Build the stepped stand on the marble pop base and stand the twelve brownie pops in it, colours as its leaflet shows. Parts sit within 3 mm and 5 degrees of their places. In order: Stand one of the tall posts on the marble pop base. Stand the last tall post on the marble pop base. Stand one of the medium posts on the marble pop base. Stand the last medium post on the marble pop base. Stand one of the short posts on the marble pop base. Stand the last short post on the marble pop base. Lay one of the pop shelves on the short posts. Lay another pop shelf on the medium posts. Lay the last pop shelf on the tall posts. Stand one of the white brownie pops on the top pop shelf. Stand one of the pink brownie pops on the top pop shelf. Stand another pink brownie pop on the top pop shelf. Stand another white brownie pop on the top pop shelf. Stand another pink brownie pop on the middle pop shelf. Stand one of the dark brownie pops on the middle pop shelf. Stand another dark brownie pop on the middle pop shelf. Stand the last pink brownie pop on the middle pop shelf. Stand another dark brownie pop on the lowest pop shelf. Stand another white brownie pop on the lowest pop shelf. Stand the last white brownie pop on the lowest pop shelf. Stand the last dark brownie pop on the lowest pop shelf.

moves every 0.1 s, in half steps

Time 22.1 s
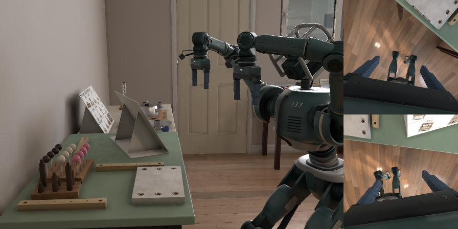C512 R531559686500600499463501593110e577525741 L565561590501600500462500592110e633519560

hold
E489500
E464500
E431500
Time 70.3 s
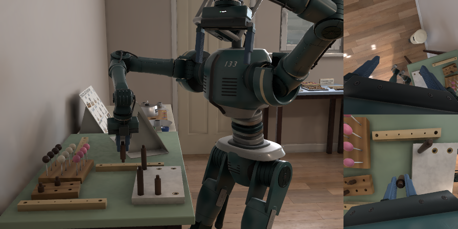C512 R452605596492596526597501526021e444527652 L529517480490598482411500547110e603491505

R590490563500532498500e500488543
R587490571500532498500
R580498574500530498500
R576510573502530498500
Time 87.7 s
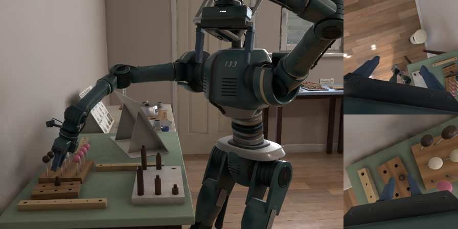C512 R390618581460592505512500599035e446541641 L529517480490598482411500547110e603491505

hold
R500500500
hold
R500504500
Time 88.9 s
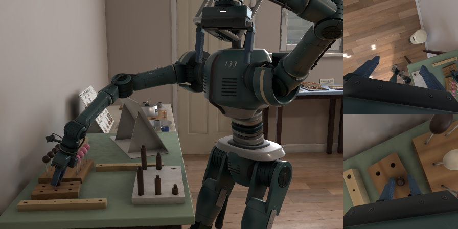C512 R390631581460592505513500599035e447549637 L529517480490598482411500547110e603491505

hold
R500500500500500500479
hold
hold
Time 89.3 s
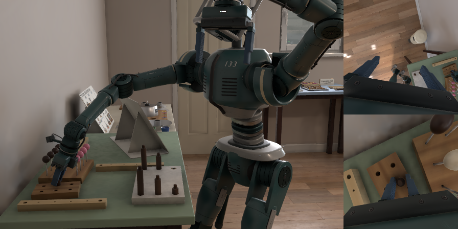C512 R390631581460592505513500599023e447549637 L529517480490598482411500547110e603491505

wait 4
R500500500500500500504
hold
R500498500
R500494500
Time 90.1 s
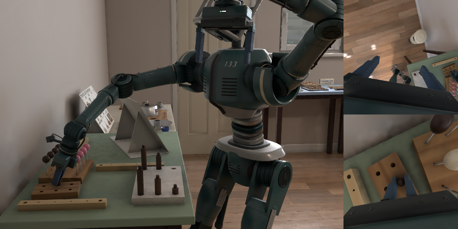C512 R390631581460592505513500599021e447549637 L529517480490598482411500547110e603491505

R500488500
R500482500
R500476500
R504470501
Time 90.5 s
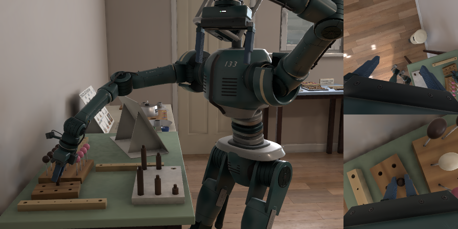C512 R390627581460591505513500599021e447547638 L529517480490598482411500547110e603491505

R527464509500508500500e492460523
R553462520500516500500
R578466529500522500500
R591470535500526500500
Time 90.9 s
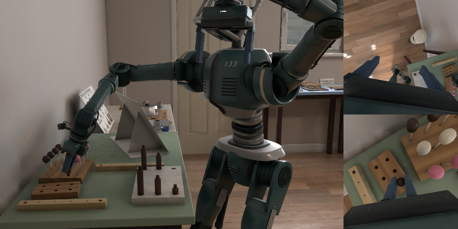C512 R400621585460591509522501597021e445539644 L529517480490598482411500547110e603491505

R599472538500528500500
R599476538502530498500
R603476537502530498500
R603476537500530498500
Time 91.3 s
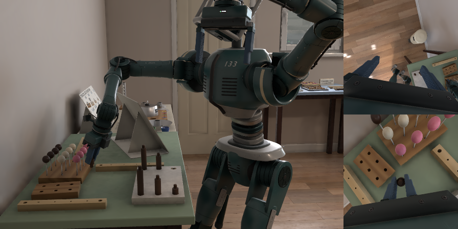C512 R423615594463591518544500590021e444533652 L529517480490598482411500547110e603491505

R605478540500530500500e500480520
R605478540500530500500e502482513
R605480540500530498500e500490510
R605480540500532498500e501490504
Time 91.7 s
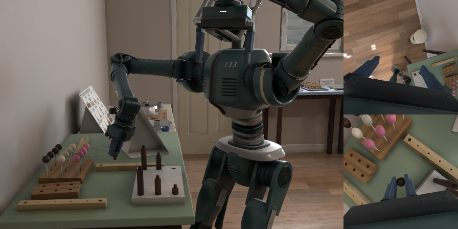C512 R444610603468591524562501579021e444530656 L529517480490598482412500547110e603491505

R605480538500530498500
R607482538502530498500
R605482538502530498500
R603490537500530498500
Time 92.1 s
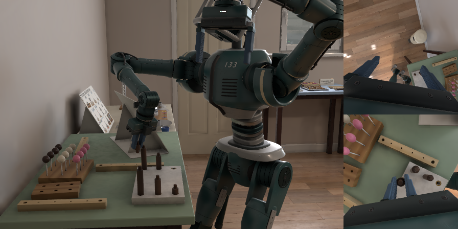C512 R463607610473591530575501566021e444528655 L529517480490598482411500547110e603491505

R605498538500530498500
R603506537500530498500
R597520536500528498500
R590534533500524498500e504536454
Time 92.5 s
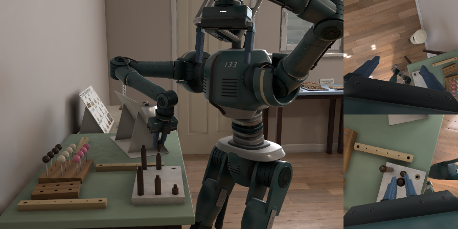C512 R486609619481591536588500547021e444533649 L529517480490598482411500547110e603491505

R573554526500520498500e507546452 Le502496500
R554570518500516500500
R530570512500510500500
R513556504
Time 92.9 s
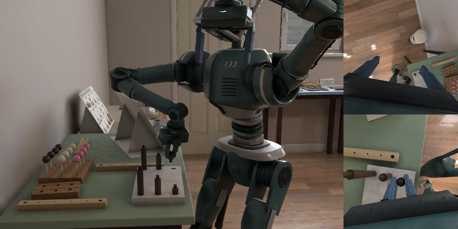C512 R496622623484591538592500538021e446543640 L529517480490598482411500547110e603491505

R504530501
hold
R500502500
hold
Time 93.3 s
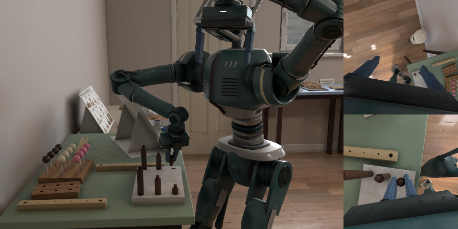C512 R496625623484591537592500538021e446546640 L529517480490598482411500547110e603491505

hold
R510506502
R517512505498500498500
R513516504
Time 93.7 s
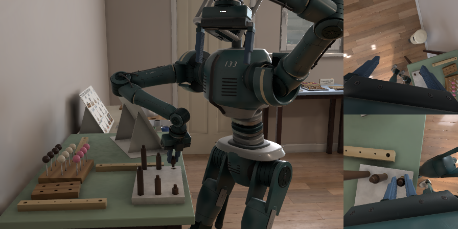C512 R498626623485592537592500538021e446548639 L529517480490598482411500547110e603491505

R504516501
R500518500
R498520500
R498518498
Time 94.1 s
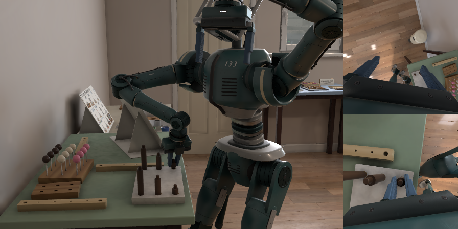C512 R498630623485592537592499538021e447550639 L529517480490598482411500547110e603491505

R498516498
hold
hold
R498504498500500502513
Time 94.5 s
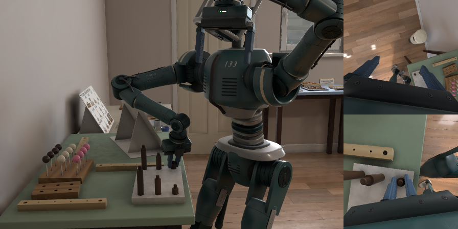C512 R498631623485592537592499538022e447551639 L529517480490598482411500547110e603491505

hold
R500500500500500500500
hold
hold
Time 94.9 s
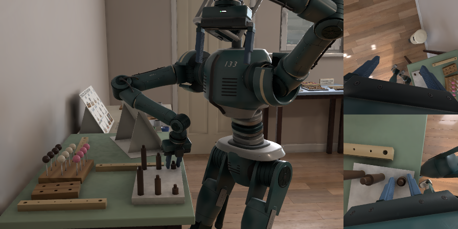C512 R498632623485592537592500538034e447551638 L529517480490598482411500547110e603491505

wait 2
R500492500
R500480500
R496454499
R490426500
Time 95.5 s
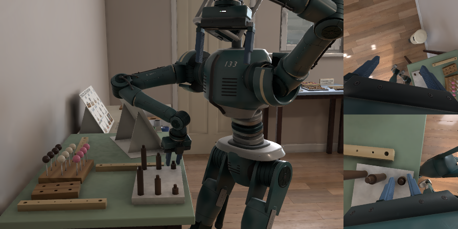C512 R498627623485592537592500538034e447549639 L529517480490598482411500547110e603491505

R475408504500502500500e485430538
R460406507500502500512e487420559 Le500500500
R435414510500504500500
R416430513500504500500
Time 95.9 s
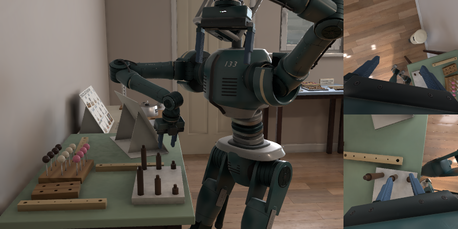C512 R490608624485592537593500537046e444534651 L529517480490598482411500547110e603491505

R399452516500506500500
R393474519500506500500
R385490519500506500500
R384500521500506500500
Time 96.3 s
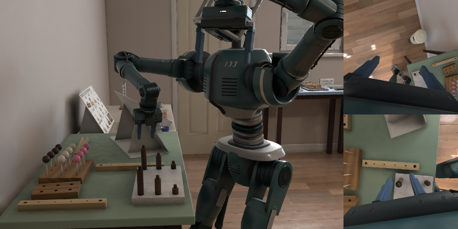C512 R468601627488592536595500533046e446529673 L529517480490598482412500547110e603491505

R384510523500506500500
R383514527500506502500e514502545
R388516534500506502500
R391516541500506502500
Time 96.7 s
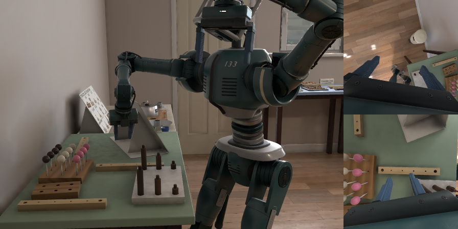C512 R447603631490593536596499529046e449529684 L529517480490598482412500547110e603491505

R395516550500506502500
R400516557500506502500
R403516565500506500500
R412516571500506500500
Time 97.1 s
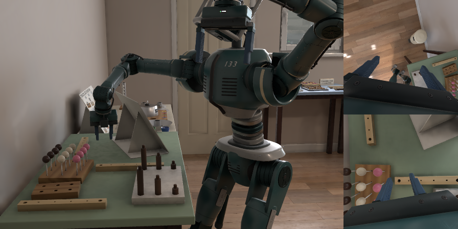C512 R423607643492593536597499524046e452532691 L529517480490598482411500547110e603491505

R417516578498506502500e515506529
R423514586498506502500e515506529
R428514591500506502500e514506525 Le499504496
R436516596500506500500
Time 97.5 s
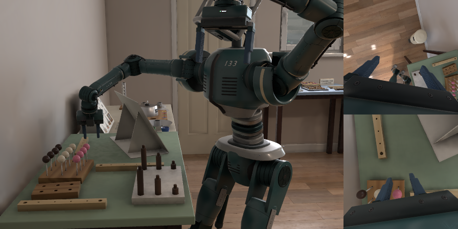C512 R407610661494593535598500519046e455533697 L529517480490598482412500547110e603491505

R440516597500506500500
R442516597500506502500
R444518593500506502500
R445522591
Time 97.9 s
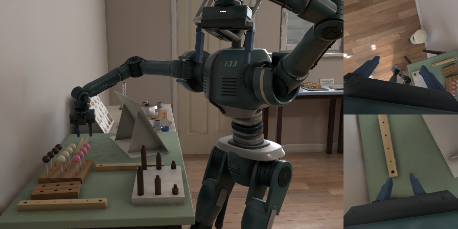C512 R394614681495594535599500514046e456536700 L529517480490598482412500547110e603491505

R448530586498504500500
R453538579498504502500
R465542559500504502500
R477542534
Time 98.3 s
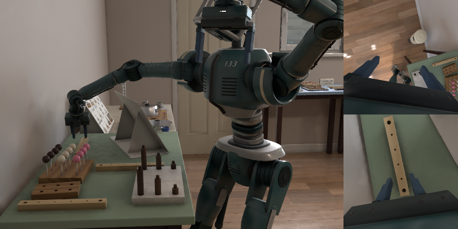C512 R384621697496594534599500511046e454540695 L529517480490598482412500547110e603491505

R490528512
hold
hold
hold
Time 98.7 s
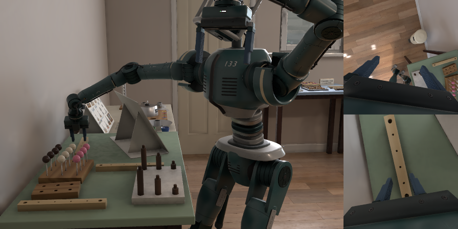C512 R383624699496594534599500511046e453542693 L529517480490598482411500547110e603491505

R502518500
R506534499500498500500
R506544499
R502546500
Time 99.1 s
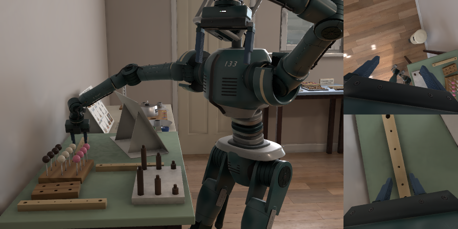C512 R384630699496594534599500512046e452544692 L529517480490598482412500547110e603491505

R498546500
R500540500
R500524500
hold
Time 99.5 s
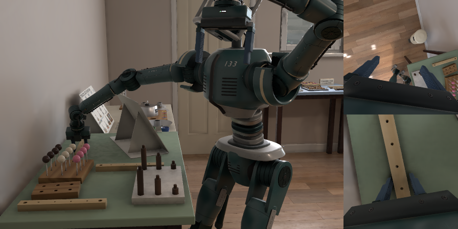C512 R384638699496594534599500512046e451549688 L529517480490598482412500547110e603491505

hold
R498498498500498500480
R500500500
R500502500500500500500
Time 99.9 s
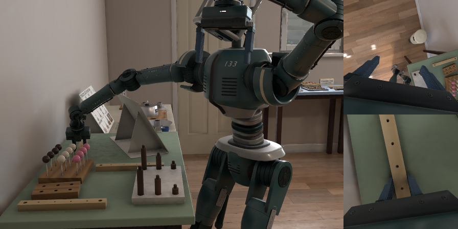C512 R383638698496594534599500513036e451549688 L529517480490598482411500547110e603491505

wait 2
R500502500500500500492
hold
R500500500
R500496500
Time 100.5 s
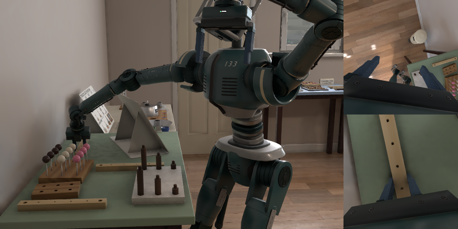C512 R384638698496594534599500513034e451549688 L529517480490598482412500547110e603491505

R500490500
R500478500
R503452496e504464521
R505426493e508450532
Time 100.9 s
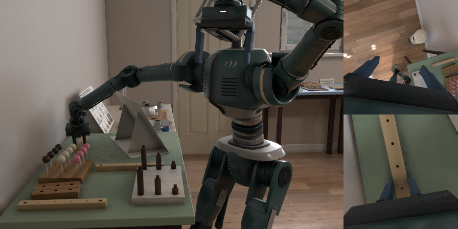C512 R384633698496594534599500513034e452546691 L528517480490598482411500547110e603491505

R512408480
R522404467
R532410449500502500500
R540422436
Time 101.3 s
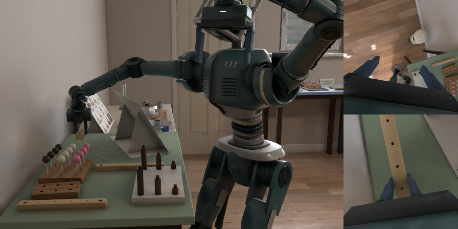C512 R388614692495594534599501512034e456536700 L529517480490598482411500547110e603491505

R549438424500502498500
R554450414500502498500
R558464407
R560476403
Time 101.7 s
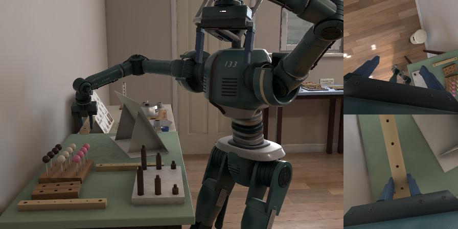C512 R399603675496594534599500511034e458534703 L529517480490598482411500547110e603491505

R563484402500502500500e488484479
R562490404
R565494402
R567496402500502498500
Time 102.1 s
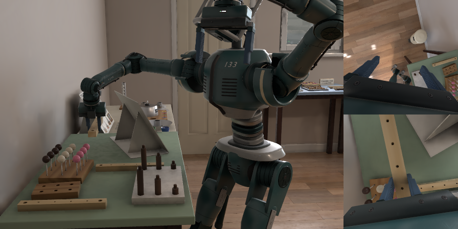C512 R413601655496594534599501510034e455531698 L529517480490598482411500547110e603492505

R568496405
R572494407
R576494408
R575494412498502500500e477484439
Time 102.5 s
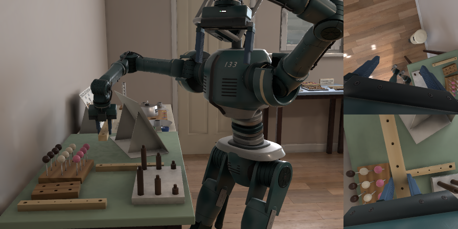C512 R430599634497594534600500509034e450529688 L529517480490598482411500547110e603492505

R577494412
R581494415
R585496416500502498500
R584494420
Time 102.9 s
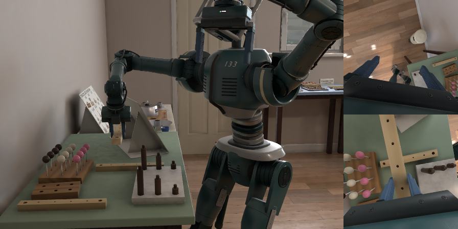C512 R447598617497594534600500507034e446527673 L529517480490598482411500547110e603491505

R588494421
R589494425500502500500e494492411
R591494427e501488409
R593494428e505492405
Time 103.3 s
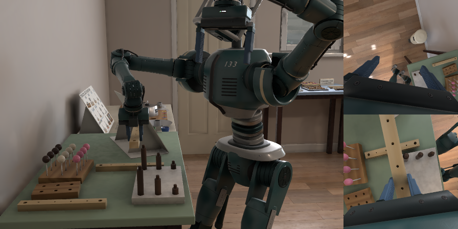C512 R465597602497594534600501506034e445525655 L529517480490598482411500547110e603491505

R592496429500500498500e511496404
R590502433498502498500
R590512433
R587520435500502500500
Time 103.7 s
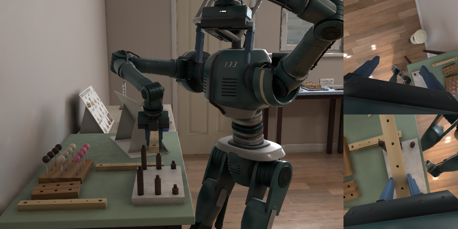C512 R484599588498594534600500505034e448526635 L529517480490598482411500547110e603491505

R580532439
R573546444
R561564456
R545576468500502498500
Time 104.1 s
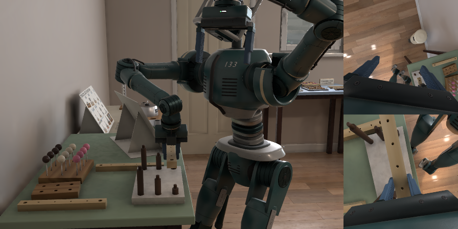C512 R498610578498594534600500504034e455533617 L529517480490598482411500547110e603491505

R524572482
R510560492
R502534498
hold
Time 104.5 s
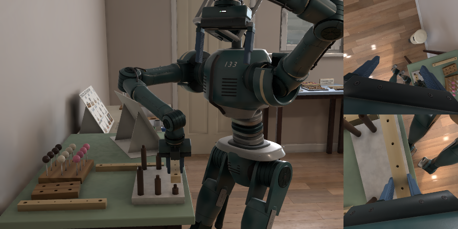C512 R501620576499594534600500504034e458541612 L529517480490598482411500547110e603491505

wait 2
E500492
E497469
E494439
E492417
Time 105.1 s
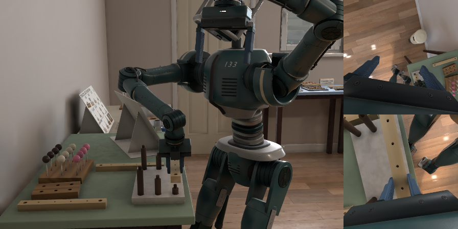C512 R501620576499594534600500504034e458541612 L529517480490598482411500547110e603491505

E492415
E494436
hold
hold
